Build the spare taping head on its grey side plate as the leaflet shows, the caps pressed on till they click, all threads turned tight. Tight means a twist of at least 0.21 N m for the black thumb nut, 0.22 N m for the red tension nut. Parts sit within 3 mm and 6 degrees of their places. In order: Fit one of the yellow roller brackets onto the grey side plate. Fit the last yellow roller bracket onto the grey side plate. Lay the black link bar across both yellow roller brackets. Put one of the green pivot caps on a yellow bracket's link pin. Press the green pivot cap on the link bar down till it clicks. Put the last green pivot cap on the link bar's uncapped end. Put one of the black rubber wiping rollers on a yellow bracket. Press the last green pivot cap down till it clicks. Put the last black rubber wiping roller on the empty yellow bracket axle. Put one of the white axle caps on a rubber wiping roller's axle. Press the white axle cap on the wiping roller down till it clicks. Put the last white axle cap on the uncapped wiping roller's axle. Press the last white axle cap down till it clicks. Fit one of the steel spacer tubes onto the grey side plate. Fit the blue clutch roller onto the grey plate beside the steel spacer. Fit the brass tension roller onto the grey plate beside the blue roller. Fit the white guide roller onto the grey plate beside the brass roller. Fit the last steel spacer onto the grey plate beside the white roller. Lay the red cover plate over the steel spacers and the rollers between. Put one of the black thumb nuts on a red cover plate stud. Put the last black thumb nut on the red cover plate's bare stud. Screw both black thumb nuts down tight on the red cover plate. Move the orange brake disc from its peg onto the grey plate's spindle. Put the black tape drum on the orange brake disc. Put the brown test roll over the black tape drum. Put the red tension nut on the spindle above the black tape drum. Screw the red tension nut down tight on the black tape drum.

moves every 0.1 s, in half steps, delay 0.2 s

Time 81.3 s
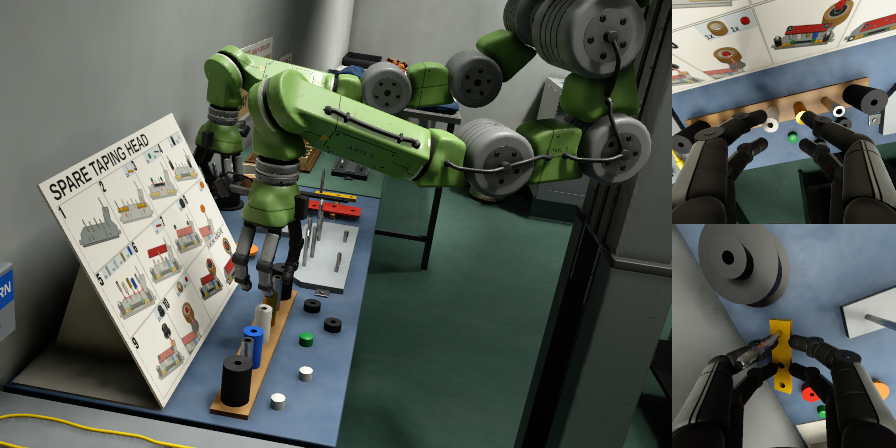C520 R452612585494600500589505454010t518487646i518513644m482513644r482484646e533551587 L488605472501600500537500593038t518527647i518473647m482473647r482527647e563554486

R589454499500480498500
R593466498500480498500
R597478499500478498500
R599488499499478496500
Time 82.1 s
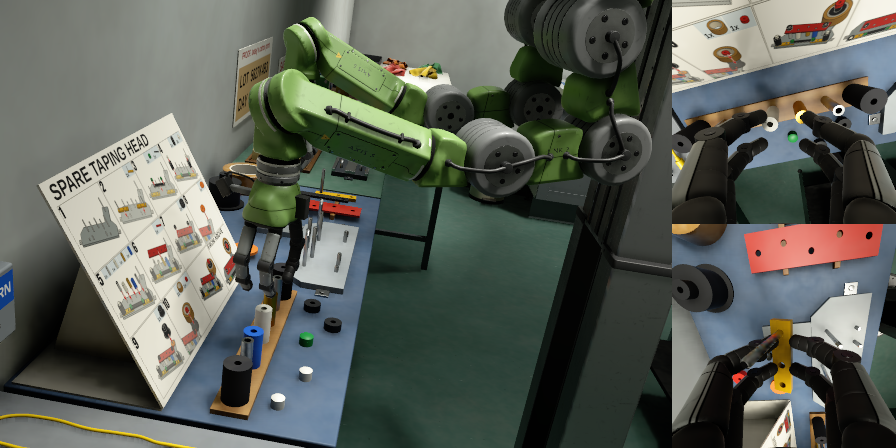C520 R486596584494600499598505479011t518487645i518514645m482514645r482484646e565558587 L488605472501600500537500593038t518527647i518473647m482473647r482527647e563554486

R514516500
R506506499500498498500
hold
R502498502
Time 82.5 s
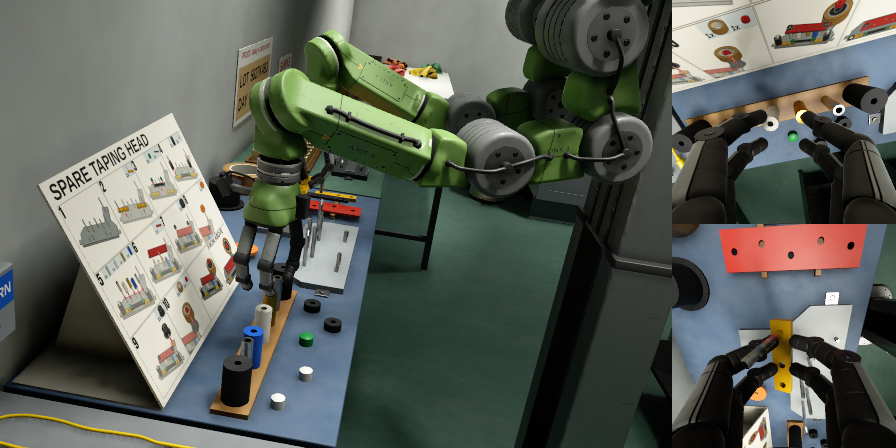C520 R497600583495600499599505488011t518487645i518514645m482514645r482484646e574560588 L488605472500600500537500593038t518527647i518473647m482473647r482527647e563554486

B499500500
B491500500
B476501500
B461502500
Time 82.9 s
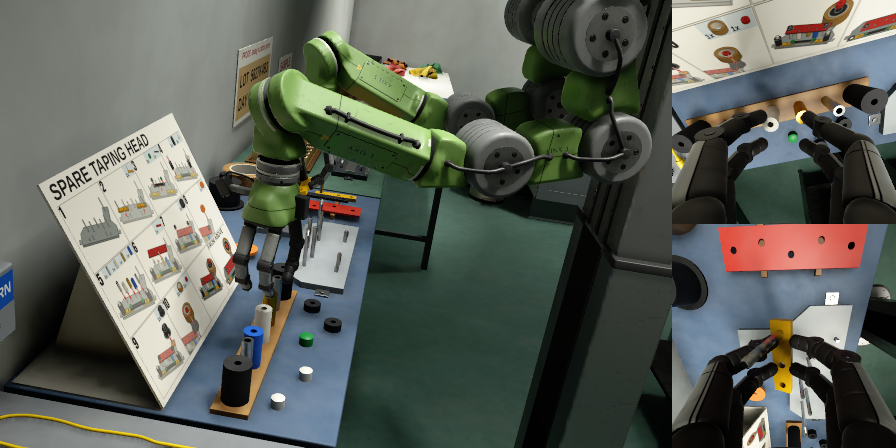C520 R497601583496600499599504489011t518487645i518514645m482514645r482484646e574560588 L488605472500600500537500593038t518527647i518473647m482473647r482527647e563554486

B453502499
B454502499
B463502500
B479501500
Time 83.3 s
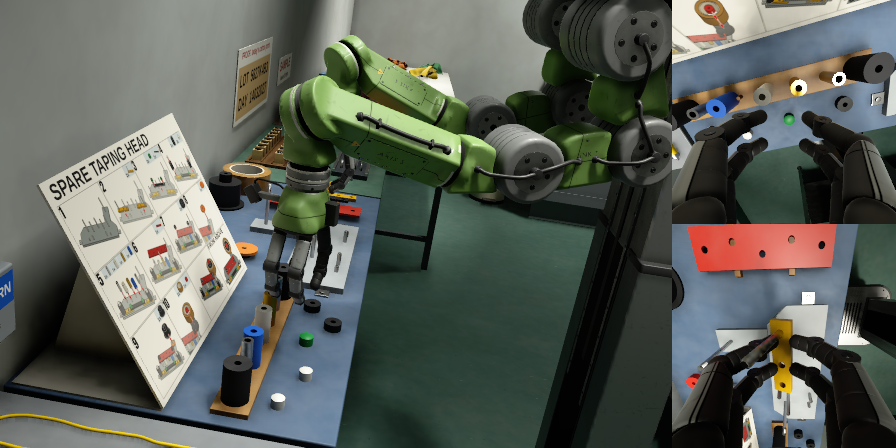C520 R508602582496600499599504489011t518487645i518514645m482514645r482484646e590560585 L499605470501600500537500593038t518527647i518473647m482473647r482527647e579554484

Rt500509496i500492497r500516493
hold
hold
hold
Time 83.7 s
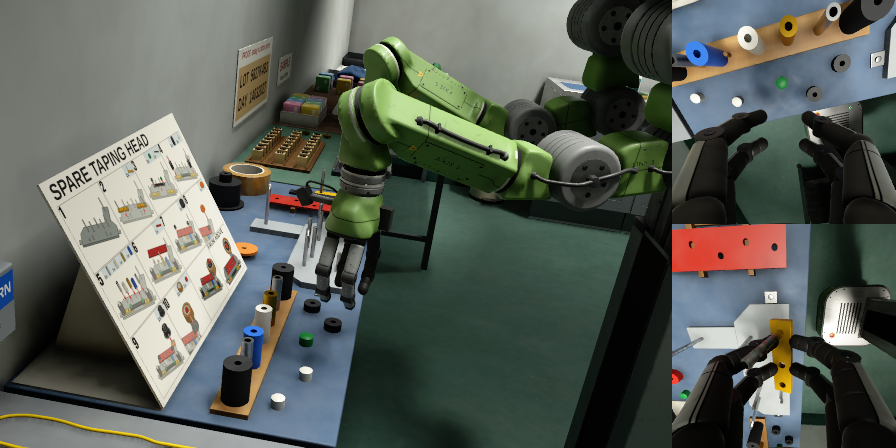C520 R525600579495600499599505488011t518487645i518514645m482514645r482484646e599560584 L515604468499600500537500593038t518527647i518473647m482473647r482527647e588554482

hold
hold
hold
hold
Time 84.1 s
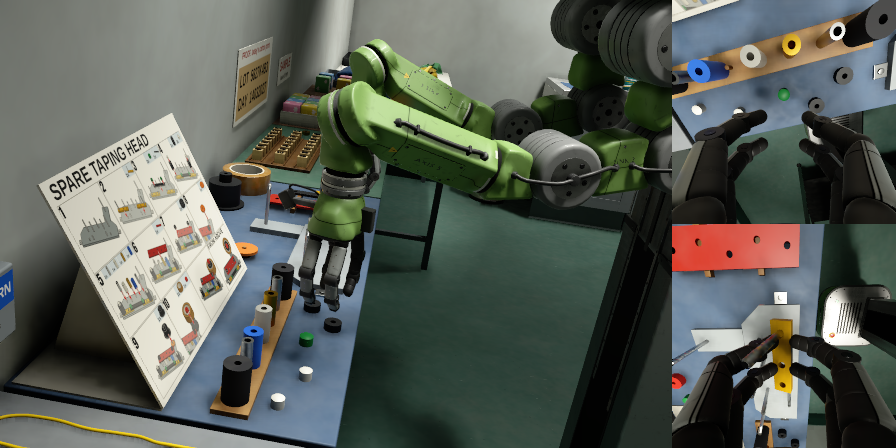C520 R521601580496600499599504488011t518487645i518514645m482514645r482484646e599560584 L512605468501600500537500593038t518527647i518473647m482473647r482527647e588554482

hold
hold
R502512500
R506524499
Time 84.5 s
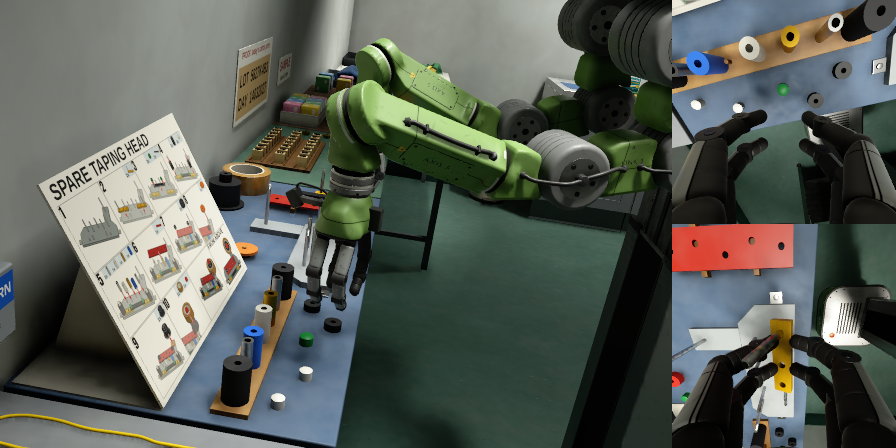C520 R523601580496600499599504488011t518487645i518514645m482514645r482484646e599560584 L513605468500600500537500593038t518527647i518473647m482473647r482527647e588554482

R504540499
R500550500
R500550500
R500540500
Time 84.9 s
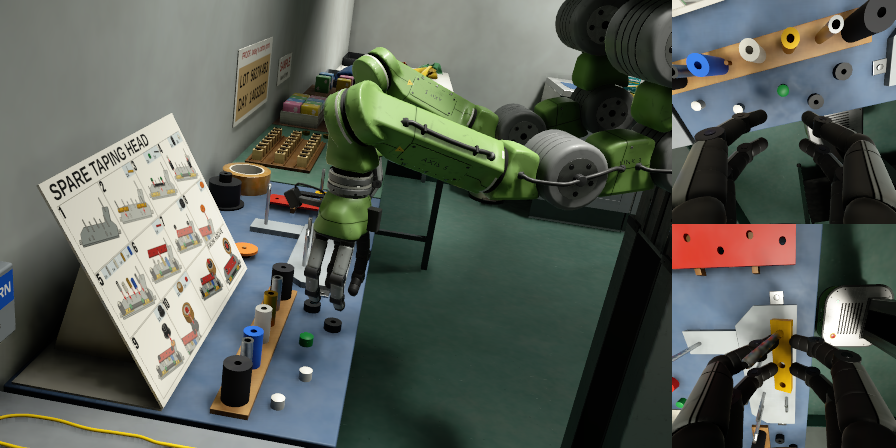C520 R522606580496600499599504488011t518487645i518514645m482514645r482484646e599563584 L513605468500600500537500593038t518527647i518473647m482473647r482527647e588554482

R500520500
hold
R504498501
hold
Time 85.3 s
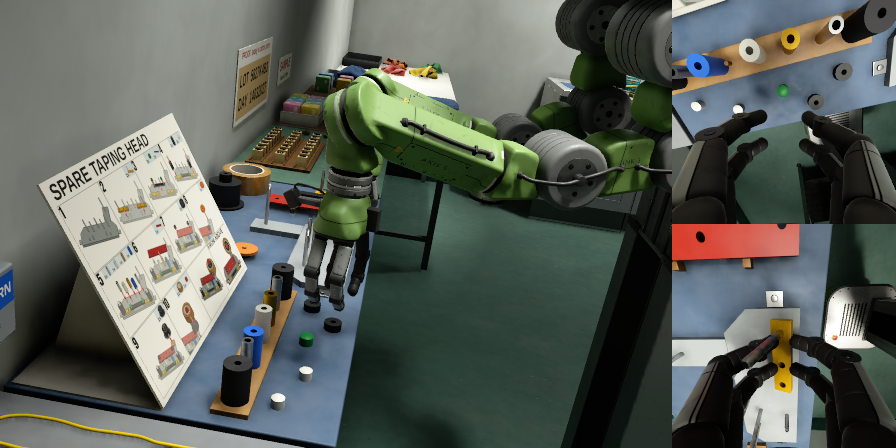C520 R521615579496600499599504488011t518487645i518514645m482514645r482484646e600567584 L513605468500600500537500593038t518527647i518473647m482473647r482527647e588554482

hold
hold
R502498500500500498500
R504500499498500498500
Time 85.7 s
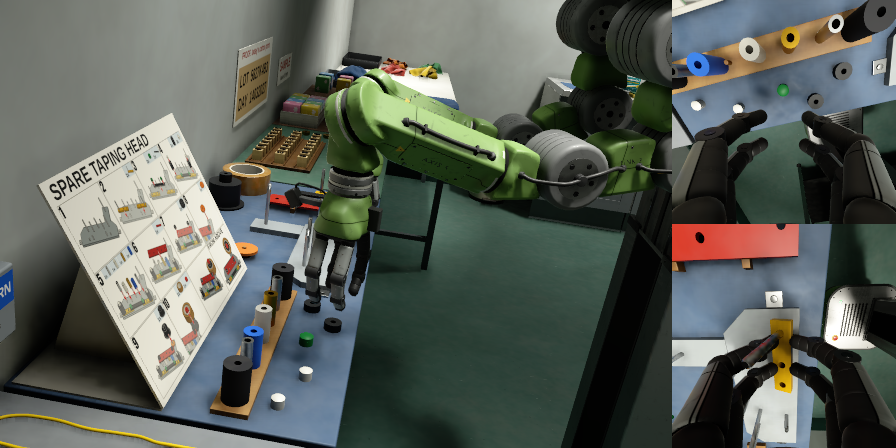C520 R522615580496600499599504488011t518487645i518514645m482514645r482484646e600567584 L513605468500600500537500593038t518527647i518473647m482473647r482527647e588554482

R506502501498500498500
R504504501
R502504500
R502504500
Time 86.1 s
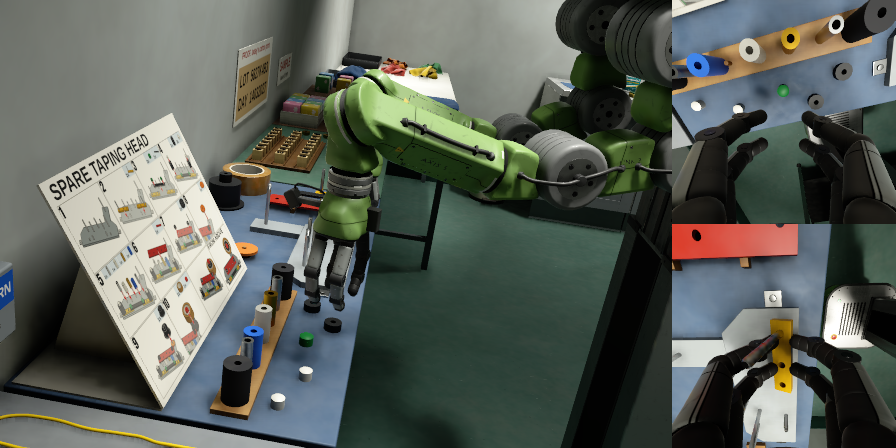C520 R522616579497600498599503488011t518487645i518514645m482514645r482484646e600567584 L513605468500600500537500593038t518527647i518473647m482473647r482527647e588554482

R502506502
R502506502
hold
Rt500510495i500492498r500516492
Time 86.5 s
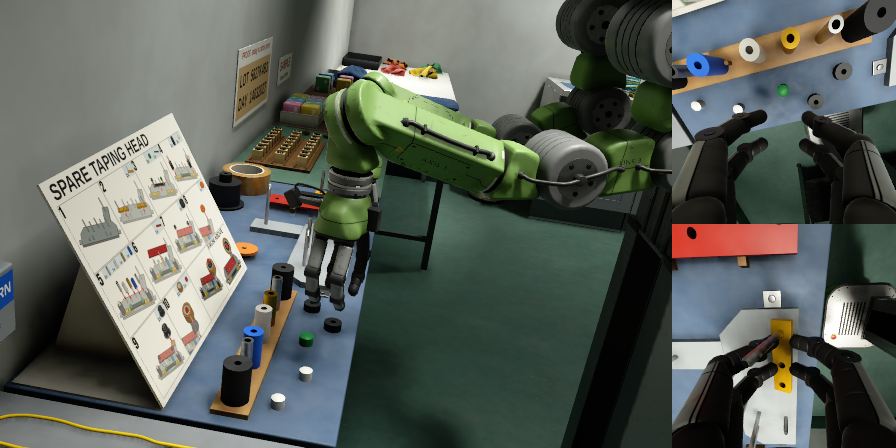C520 R522617580497600498599503488011t518487645i518514645m482514645r482484646e600568584 L513605468500600500537500593038t518527647i518473647m482473647r482527647e588554482

R504498499
hold
Rt500507497i500488495m500488495r500514494
hold
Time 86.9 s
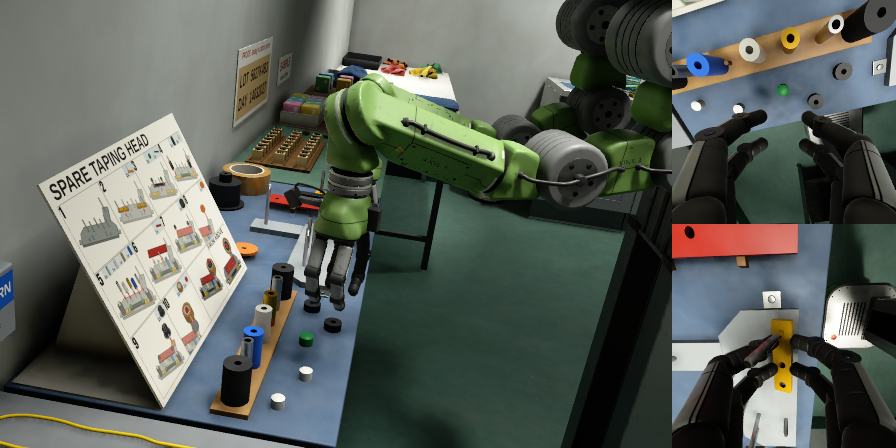C520 R522618580497600498599503488011t518488645i518515646m482514645r482484646e600568584 L513605468500600500537500593038t518527647i518473647m482473647r482527647e588554482

hold
hold
hold
R504498499
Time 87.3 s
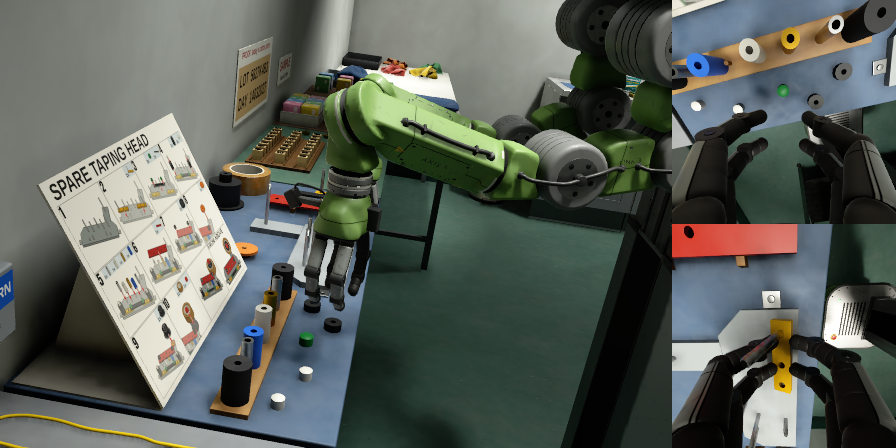C520 R522618579497600498599503488011t518487645i518514645m482513645r482484646e600568584 L513605468500600500537500593038t518527647i518473647m482473647r482527647e588554482

Rt500509496i500491496m500490496
Ri500489496m500489496
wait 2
R504506499
R504516499
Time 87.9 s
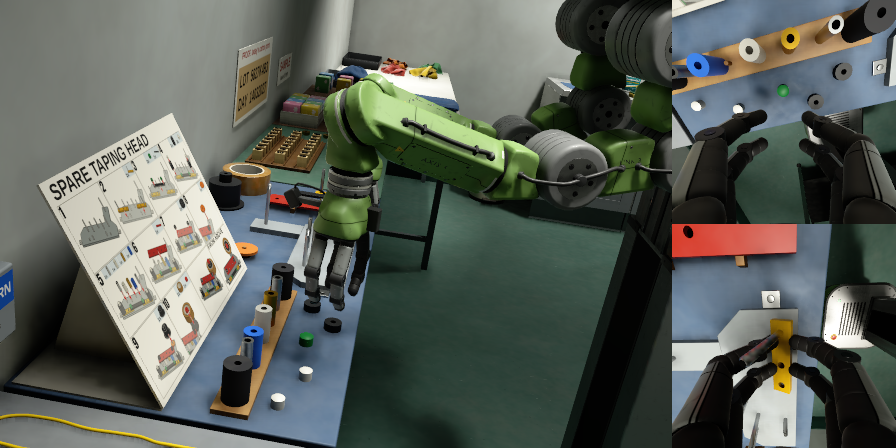C520 R522618579497600498599503488011t519487646i518513645m482513645r482484646e600568584 L513605468500600500537500593038t518527647i518473647m482473647r482527647e588554482

R504522501
R502522500t500502499i500493497
R502524500
hold
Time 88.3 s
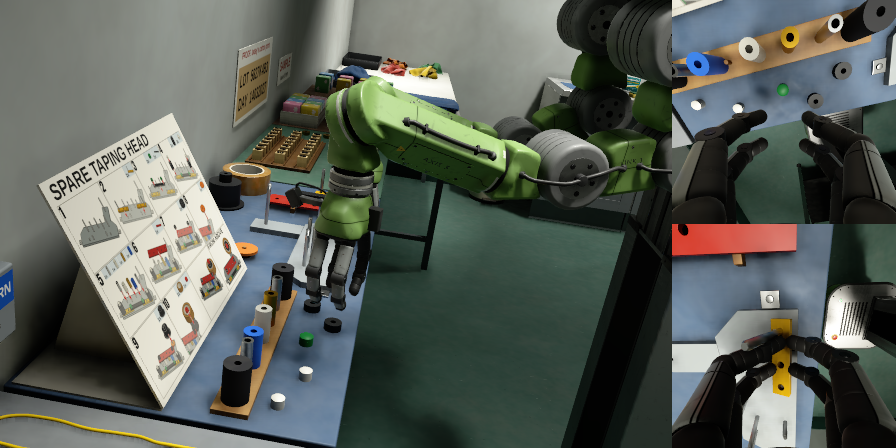C520 R522619579496600498599504488000t518495642i518510643m482512644r482483646e601569584 L513605468500600500537500593038t518527647i518473647m482473647r482527647e588554482

hold
L498500500
hold
hold
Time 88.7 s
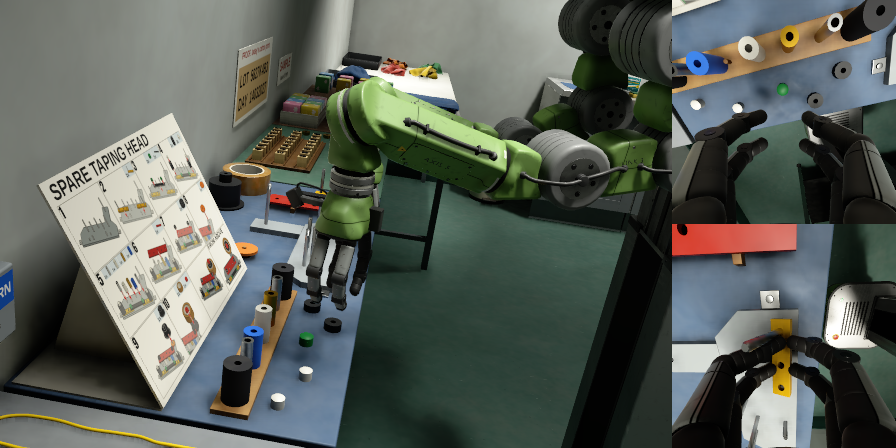C520 R522619579496600498599504488000t518495642i518511643m482512644r482483645e601569584 L513605468500600500537500593038t518527647i518473647m482473647r482527647e587554482

hold
R502516500t500498501i500494499m500491497r500513496
R502510500t500491503i500502502m500500499r500505499
R502504500t500483504i500511503m500509502r500496501
R502500500t500482504i500514503m500512502r500492501
R502498498502500498500t500487502i500515503m500512502r500490502
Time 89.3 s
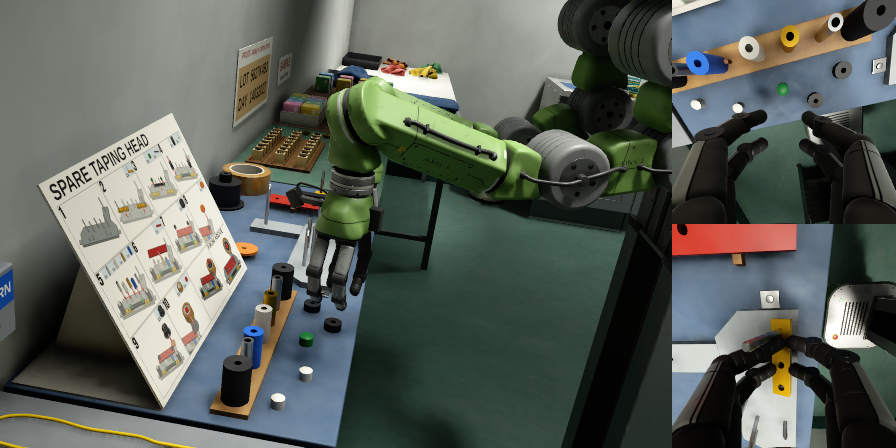C520 R522619579496600498599504488002t518493643i518511643m482513645r482483645e601569584 L513605468500600500537500593038t518527647i518473647m482473647r482527647e588554482

R502496498503500495500t500494501i500508501m500507501r500490502
R501492496503500495500i500503500m500503500r500497500
R499492494
R499494492502500498500i500499500r500501500
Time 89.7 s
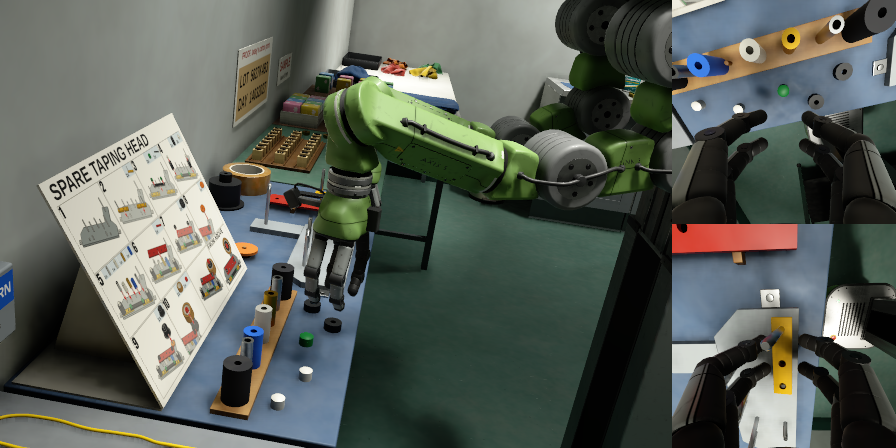C520 R522619579498600498599502488033t518476646i518524646m482524646r482476646e599568584 L513605468500600500537500593038t518527647i518473647m482473647r482527647e588554482

R499498494
R499498496
hold
hold
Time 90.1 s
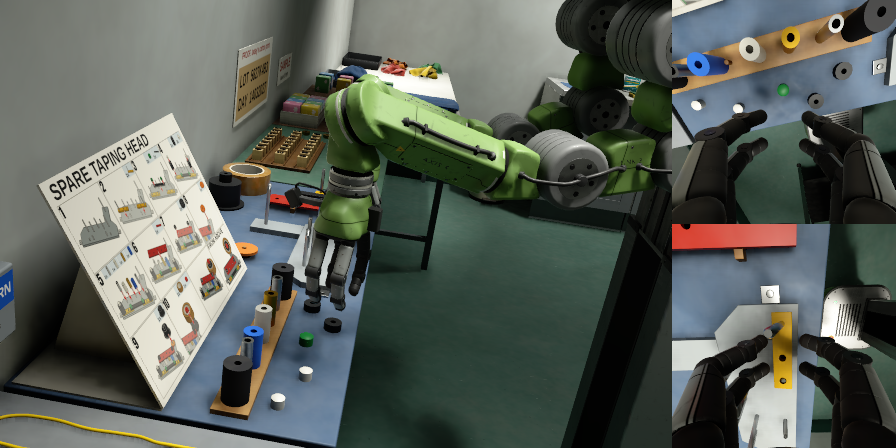C520 R522618578500600500599500488035t518475647i518525646m482526646r482474647e598567583 L513605468500600500537500593038t518527647i518473647m482473647r482527647e588554482

hold
Rm500499500
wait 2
R501500496493500495500
R498502490484500493500
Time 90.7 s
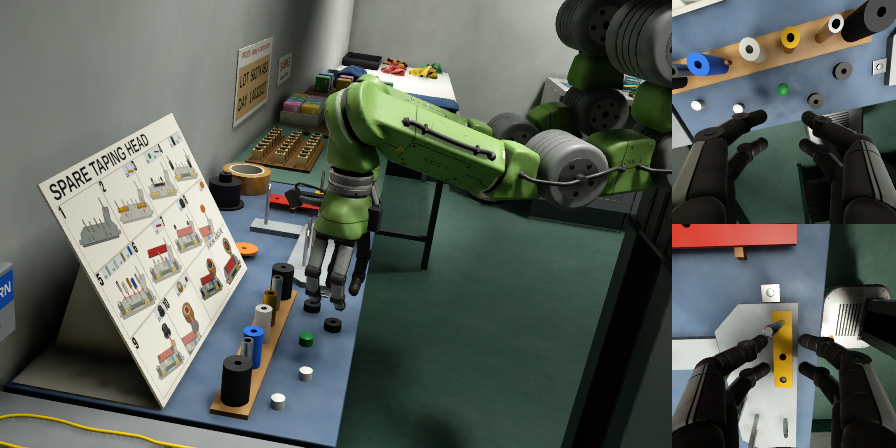C520 R522618577501600500599499488034t518475647i518525646m482525646r482475647e598567583 L513605468500600500537500593038t518527647i518473647m482473647r482527647e588554482

R498504488482500491500
R498506488482500491500
R498506490486500492500
R499504492491500493500
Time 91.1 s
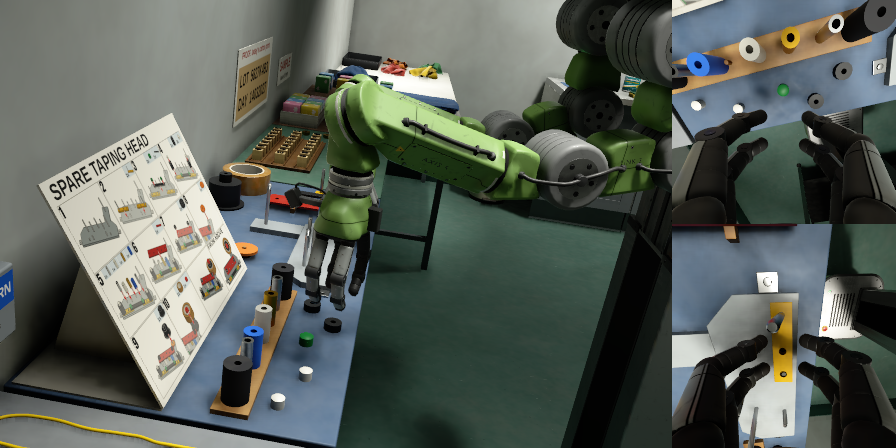C520 R521619575506599490599492489034t518475647i518525646m482525646r482475647e594566584 L513605468500600500537500593038t518527647i518473647m482473647r482527647e588554482

R501502496
R504504499
hold
hold
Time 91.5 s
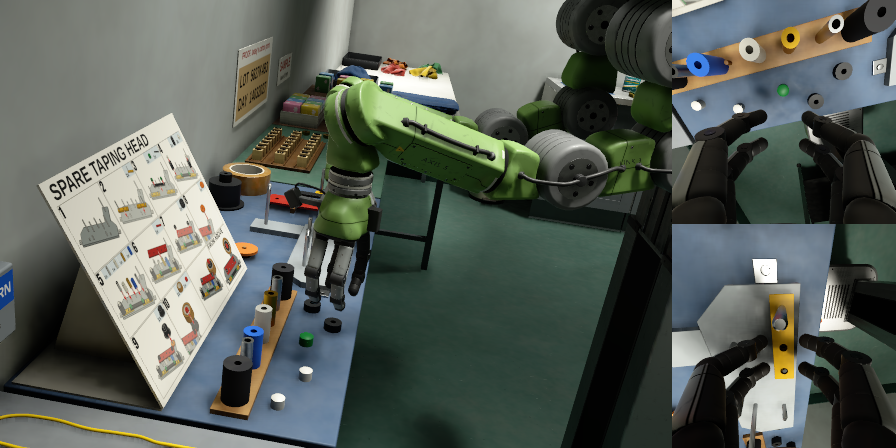C520 R521620573510598484599488489034t518475647i518525646m482525646r482475647e591566584 L513605468500600500537500593038t518527647i518473647m482473647r482527647e588554482

hold
Rt500505500i500496500m500496500r500505500
R502498502498498500500
Rt500505500i500496500m500496500r500505500
Rt500505500i500496500m500496500r500506500
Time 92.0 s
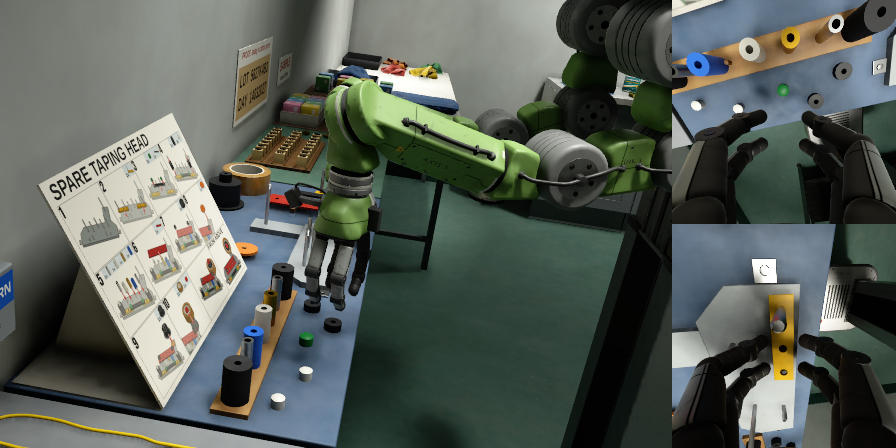C520 R521620573510598484599488489033t518475647i518524646m482524646r482475647e592566584 L513605468500600500537500593038t518527647i518473647m482473647r482527647e588554482

R502500500t500505500i500496500m500496500r500505500
Rt500505500i500496500m500496500r500506500
Rt500501500i500499500m500499500r500502499
Rt500505498i500493498m500493498r500508497
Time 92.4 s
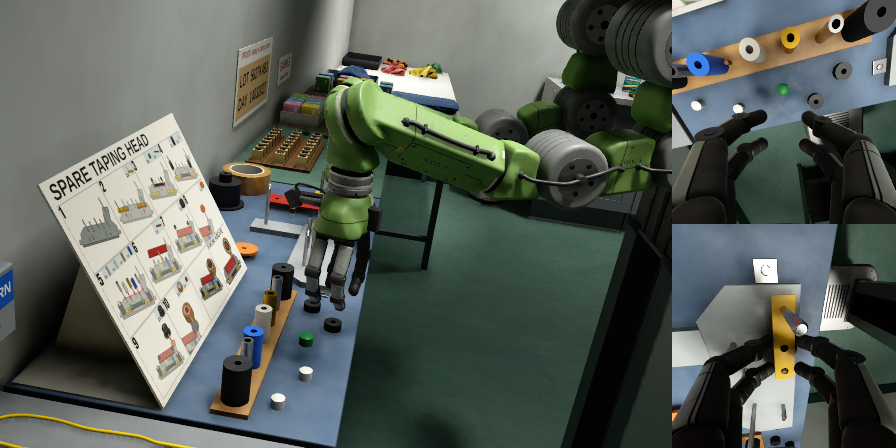C520 R521620573510598483599488490022t518482647i518520647m482519647r482481647e591566585 L513605468500600500537500593038t518527647i518473647m482473647r482527647e588554482

Rt500509496i500486495m500487495r500514494
Rt500512495i500483493m500483493r500518493
hold
hold
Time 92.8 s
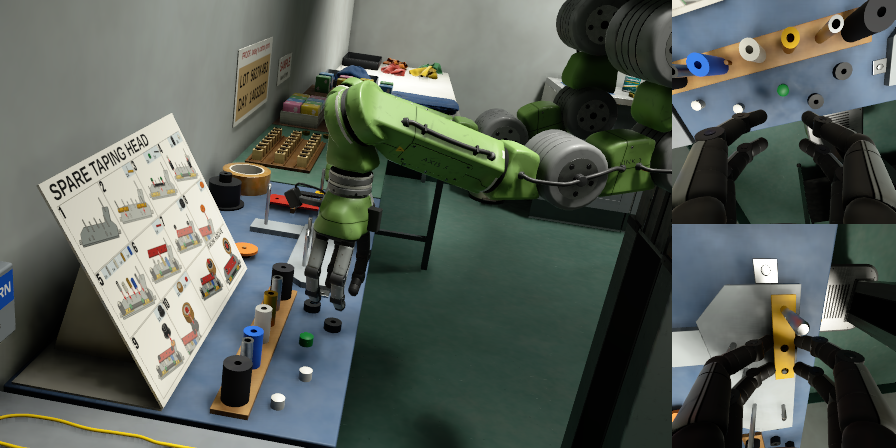C520 R521620573510598483599488490020t518483647i518519647m482518646r482482647e591566585 L513605468500600500537500593038t518527647i518473647m482473647r482527647e588554482

R502500500504500501500
R502502500507500503500
R502502500507502505500
R502504498507502505500
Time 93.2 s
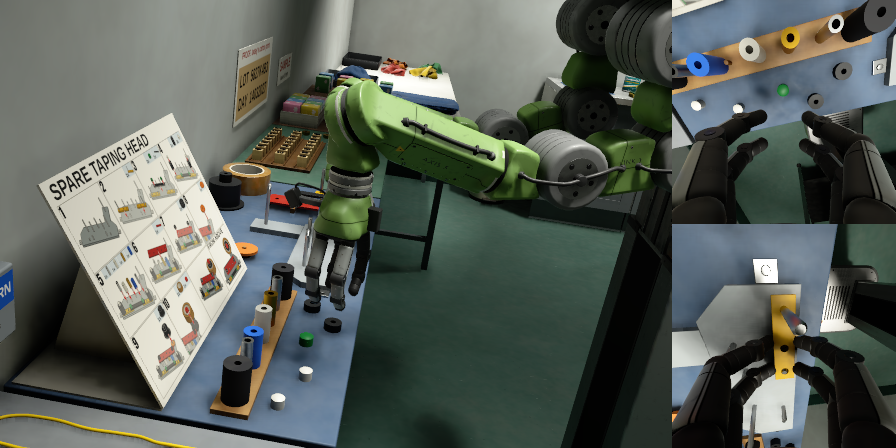C520 R521620573510598485599489490019t518483646i518518646m482518646r482483646e592566584 L513605468500600500537500593038t518527647i518473647m482473647r482527647e588554482

R502504498509502505500
R502504498511500506500
R502504498511500506500
R502504500511500506500
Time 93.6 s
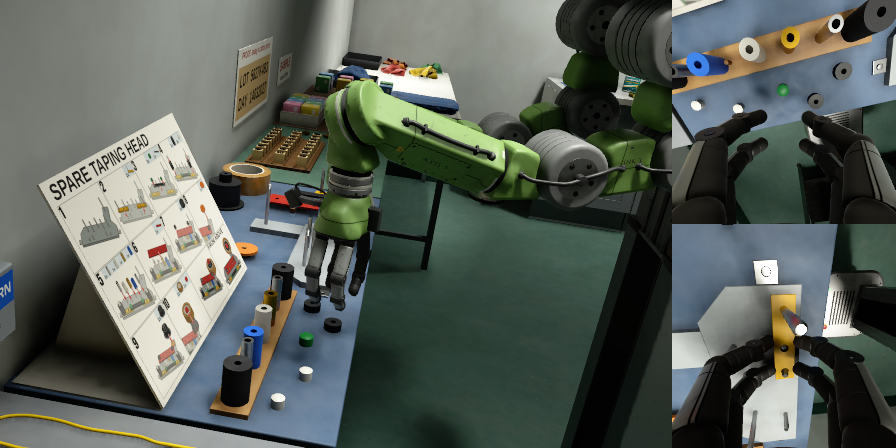C520 R521622573506599491599493488019t518483646i518518646m482518646r482483646e593567583 L513605468500600500537500593038t518527647i518473647m482473647r482527647e588554482

R502504500509500505500
R502504500507500503500
hold
hold
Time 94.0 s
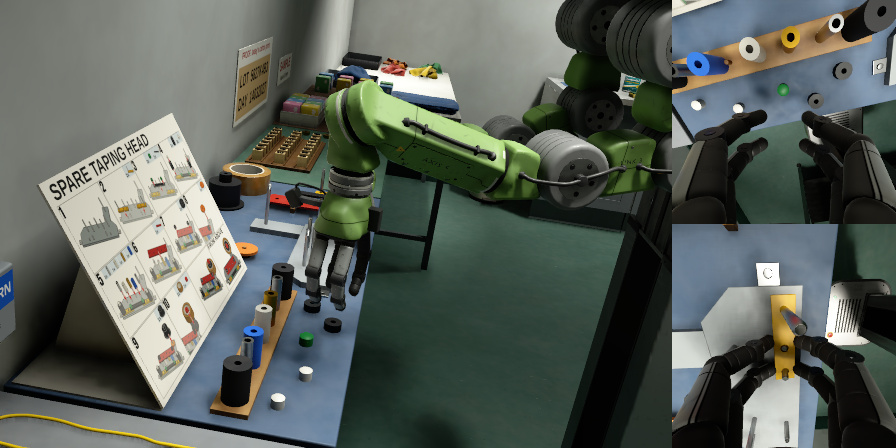C520 R521623573502600499599498488019t518483646i518518646m482518646r482483646e595568582 L513605468500600500537500593038t518527647i518473647m482473647r482527647e588554482

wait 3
Rt500505498i500492497m500492497r500508497
R502500502500498500500t500501500i500499500m500499500r500501500
Rt500499500i500501500m500501500r500499500
R502498502t500498500i500501500m500501500r500498500
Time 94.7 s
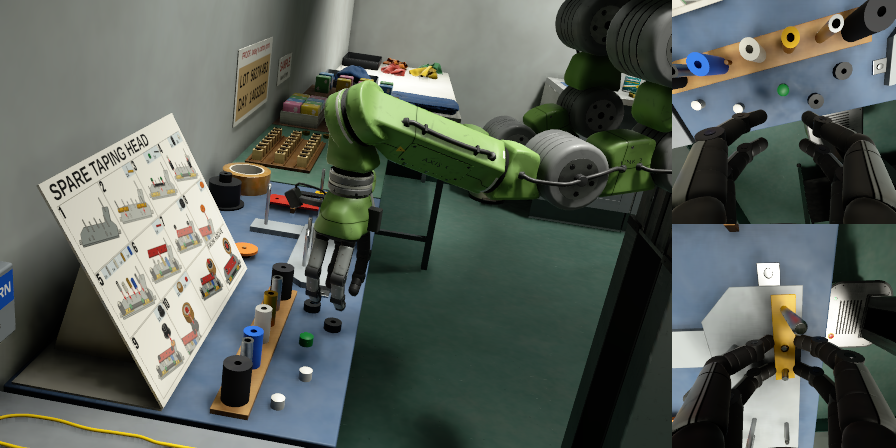C520 R521623573502600500599498488019t518483646i518519646m482519646r482483646e596569582 L513605468500600500537500593038t518527647i518473647m482473647r482527647e588554482

R502480502500502500500t500497500i500501500m500502500r500498500
R501456504500504500500t500497500i500502500m500502500r500497500
R500430514500510500500t500497500r500496500
R501416530500520500500t500497500
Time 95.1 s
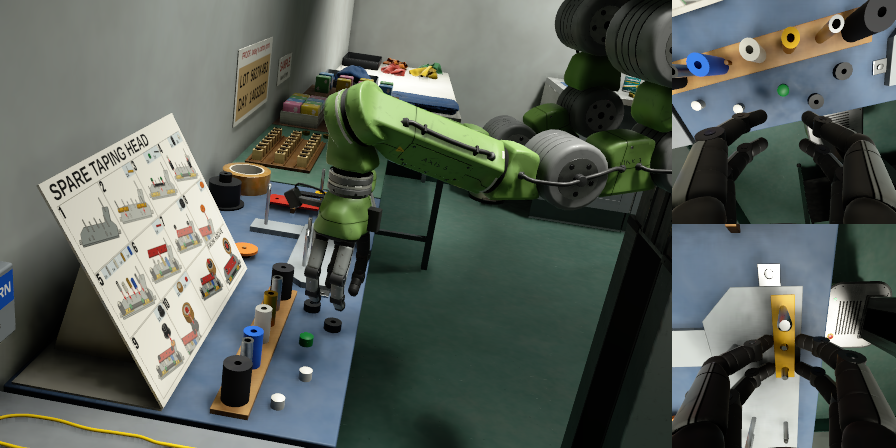C520 R521621573502600500599498488024t518481646i518520646m482520646r482481646e596568582 L513605468500600500537500593038t518527647i518473647m482473647r482527647e588554482

R499422555500534500500m500501500
R499442577500546498500
R499464586500552498500
R497480588502554500500
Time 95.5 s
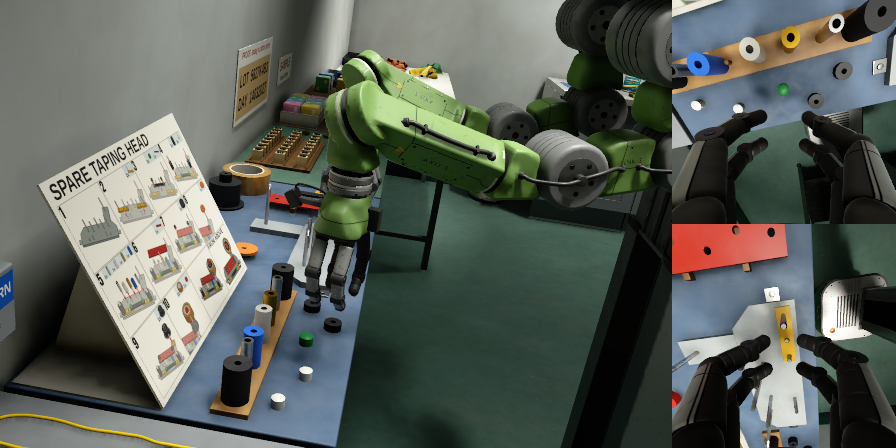C520 R520605580501600499596499473029t518477647i518522647m482522646r482478646e595561584 L513605468500600500537500593038t518527647i518473647m482473647r482527647e588554482

R497492588502554500500
R499500587502552500500
R499508587502552502500
R499512586502554502500
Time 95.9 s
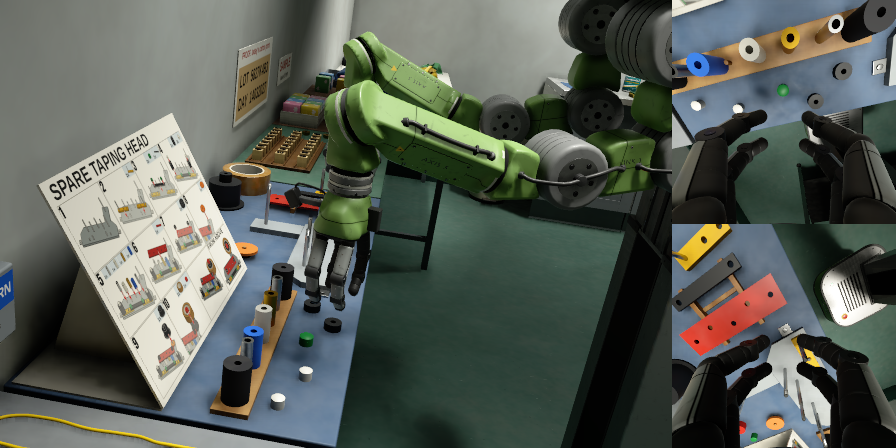C520 R520600599501600499578498437029t518477647i518522647m482523646r482477646e592559589 L513605468500600500537500593038t518527647i518473647m482473647r482527647e588554482

R499518586502554500500
R499524586502552500500
R499532587502552502500
R499538586502552502500
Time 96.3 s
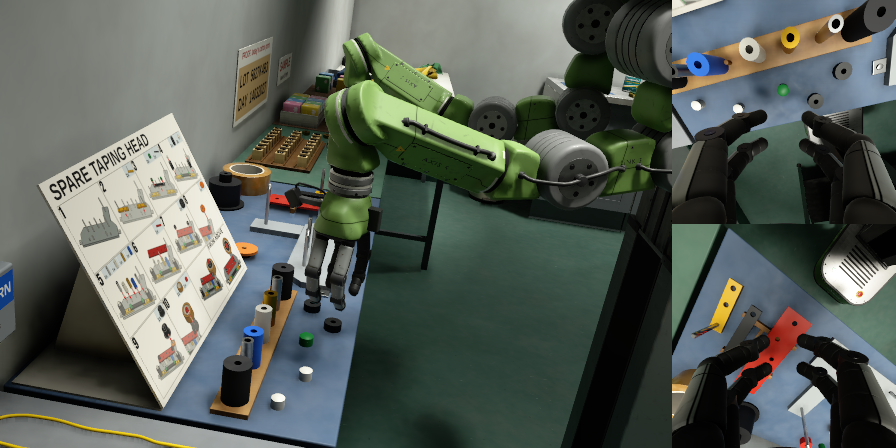C520 R519603618501600499547499412029t518477647i518522647m482523646r482477646e589562596 L513605468500600500537500593038t518527647i518473647m482473647r482527647e588554482

R498548582502550502500e487512533
R498556571502546502500
R500554549502532502500
R502544524502516502500
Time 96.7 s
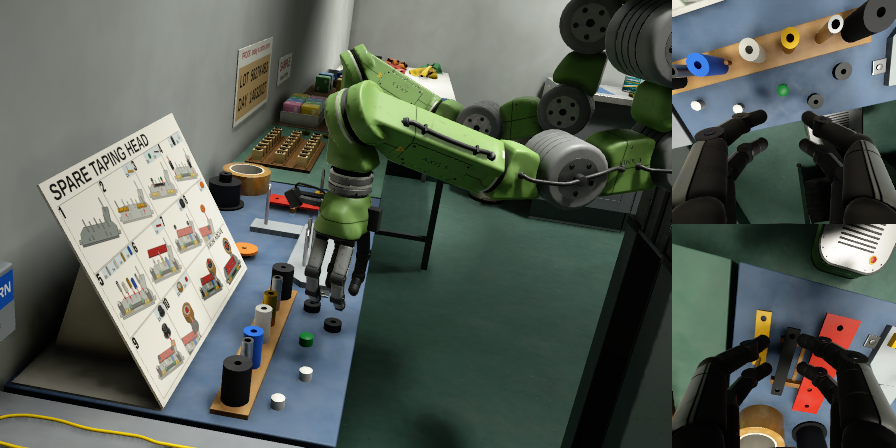C520 R518612637501600499509499400029t518477647i518522647m482523646r482477646e586565604 L513605468500600500537500593038t518527647i518473647m482473647r482527647e588554482

R503524508
R502506500
hold
R502498498500500500500
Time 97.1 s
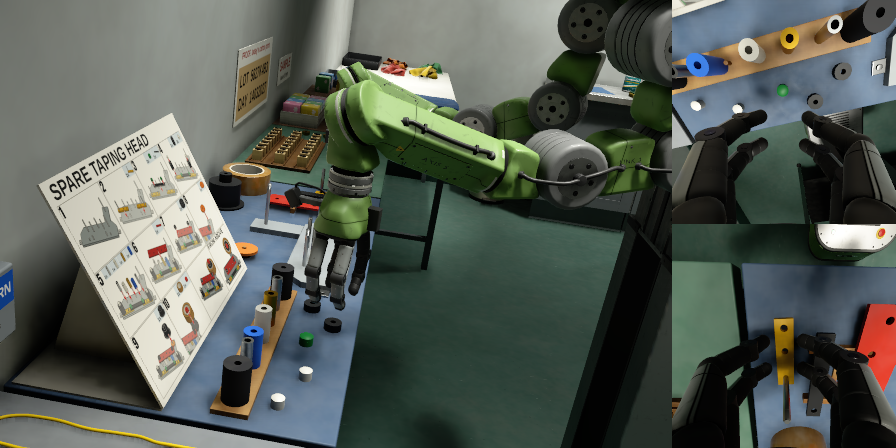C520 R518621644501600500493500400029t518477647i518522647m482523646r482477646e585568607 L513605468500600500537500593038t518527647i518473647m482473647r482527647e588554482

hold
hold
hold
R500508498
R500516498500498500500
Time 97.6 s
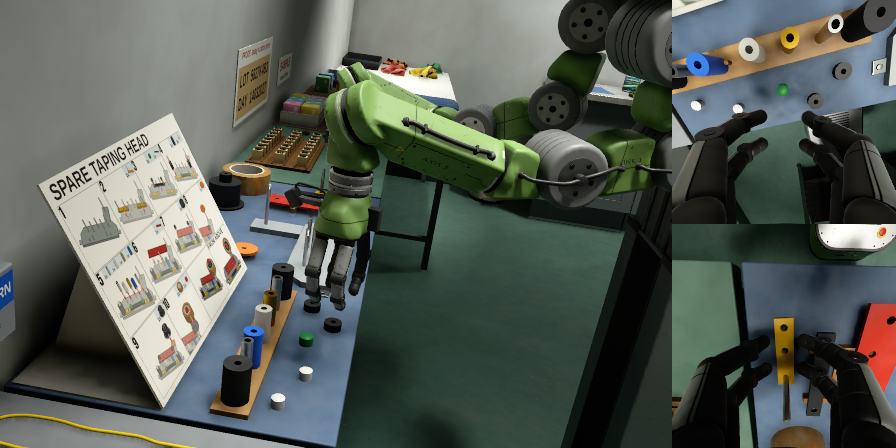C520 R518621644500600500493500400029t518477647i518522647m482523646r482477646e585568607 L513605468500600500537500593038t518527647i518473647m482473647r482527647e588554482

R500518500
R500514500
R502512500
R502506500
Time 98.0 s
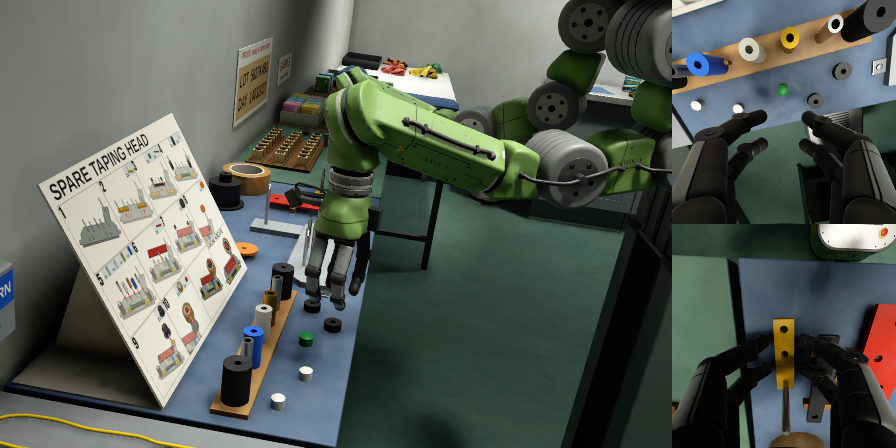C520 R518624644501600500494500400029t518477647i518522647m482523646r482477646e585569607 L513605468500600500537500593038t518527647i518473647m482473647r482527647e588554482

hold
R504504497m500501501
hold
hold
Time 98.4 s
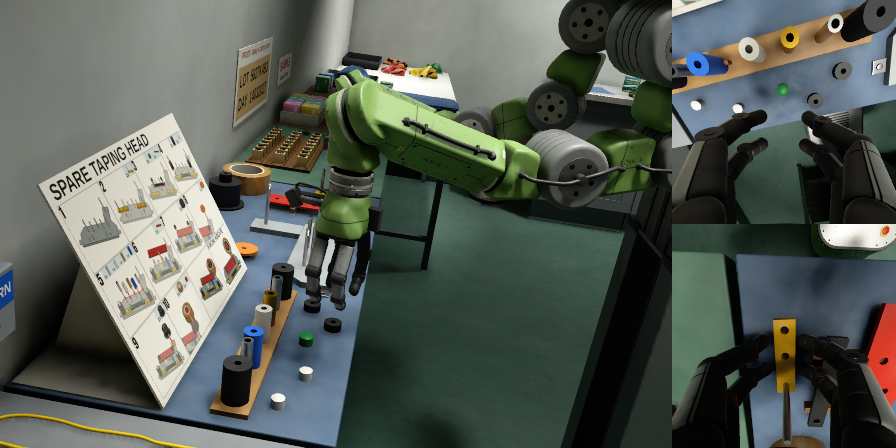C520 R518626644500600500494500400029t518477647i518522647m482522646r482477646e585569607 L513605468500600500537500593038t518527647i518473647m482473647r482527647e588554482

Rt500505500i500495500m500496500r500505500
R504504499500498500500m500495500
Rt500505500i500495500
Rt500505500i500495500m500495500r500505500
Rt500502499i500497499m500497499r500503499
Rt500506498i500490497m500491497r500509497
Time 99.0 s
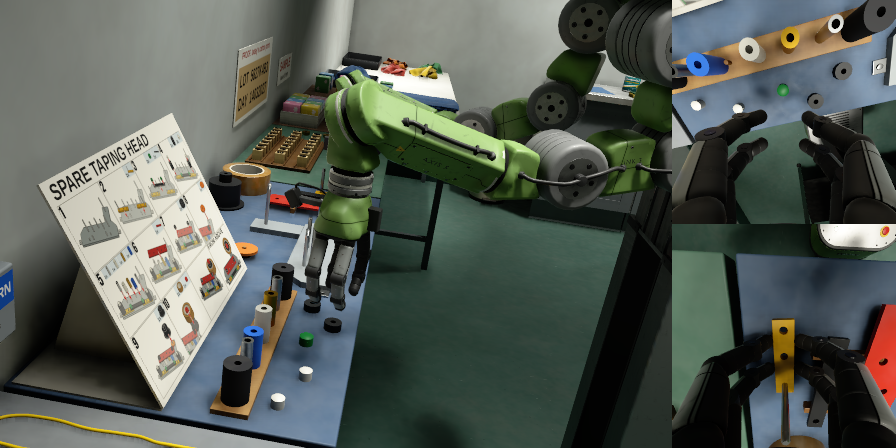C520 R518626644500600500495500400022t518481647i518519647m482519647r482481647e585569607 L513605468500600500537500593038t518527647i518473647m482473647r482527647e588554482

Rt500510496i500484494m500485494r500515494
R502504500t500511495i500483493m500483493r500517493
R502500498i500484494r500516494
R503486495
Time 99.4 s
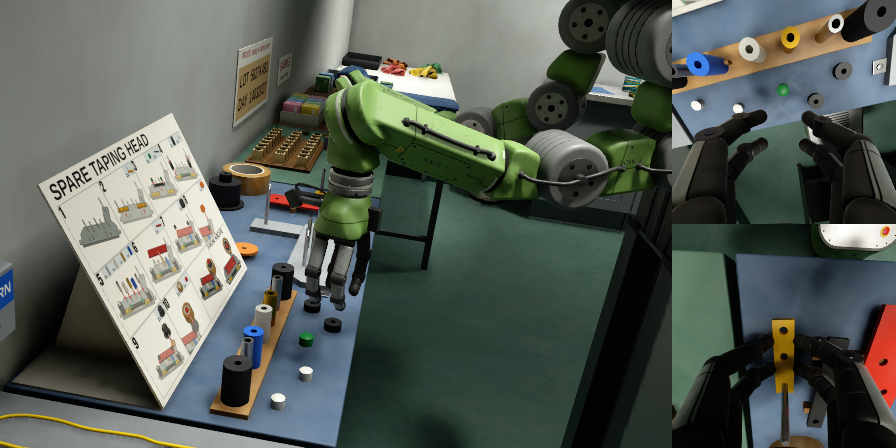C520 R518626644500600500495500400020t518482646i518518646m482518646r482482646e585569607 L513605468500600500537500593038t518527647i518473647m482473647r482527647e588554482

R503468491500496500500m500485494
R500444478500490500500
R501432457500484500500
R502434433500476500500
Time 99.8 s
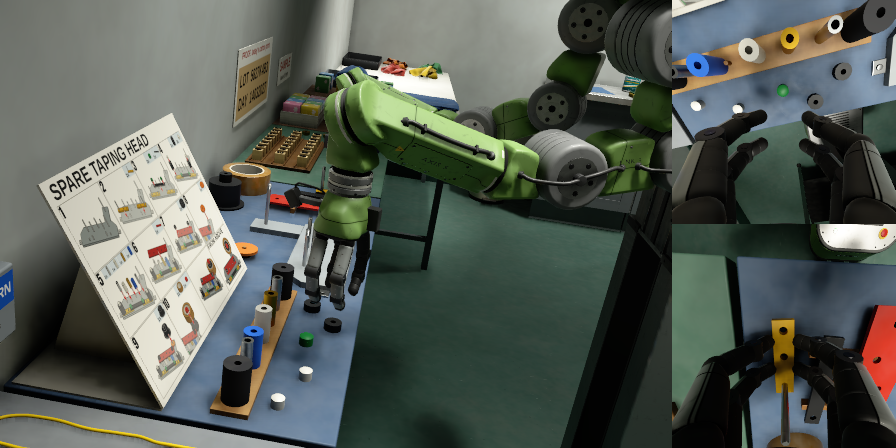C520 R518624643500600500495500400019t518483646i518517646m482517646r482482646e585569606 L513605468500600500537500593038t518527647i518473647m482473647r482527647e588554482

R501442413500468500500
R500454405500464500500
R499464403500462498500
R501474402498462498500
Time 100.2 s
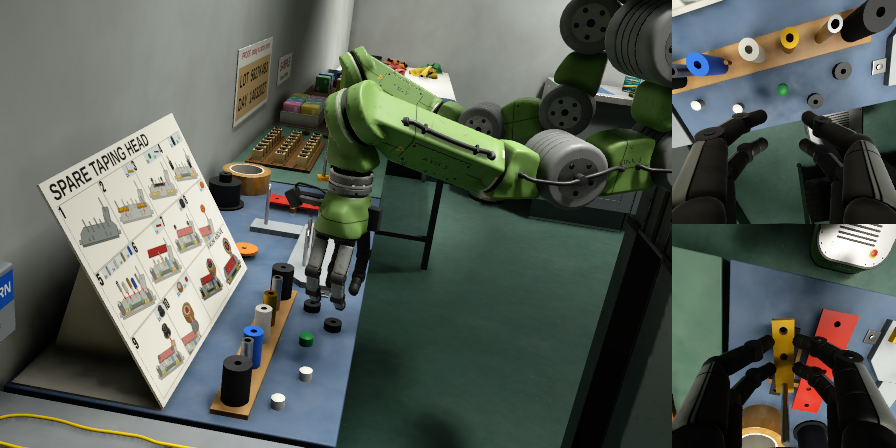C520 R518610630500600500513500401019t518483646i518517646m482517646r482482646e587565601 L513605468500600500537500593038t518527647i518473647m482473647r482527647e588554482

R501480402498462500500
R501484402498462500500
R501488402498464498500
R501492402498464498500
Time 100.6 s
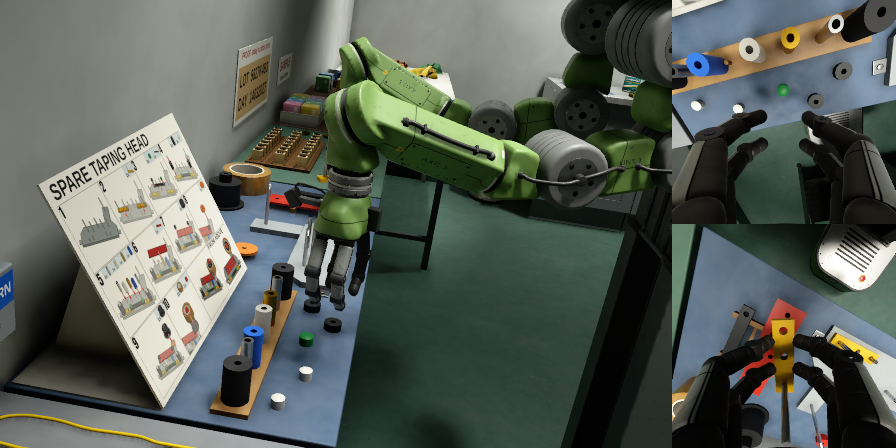C520 R517604609500600500541500409019t518483646i518517646m482517646r482482646e590563593 L513605468500600500537500593038t518527647i518473647m482473647r482527647e588554482

R502494404498462500500
R502496404498462500500
R501498402498464500500
R500502405498464500500
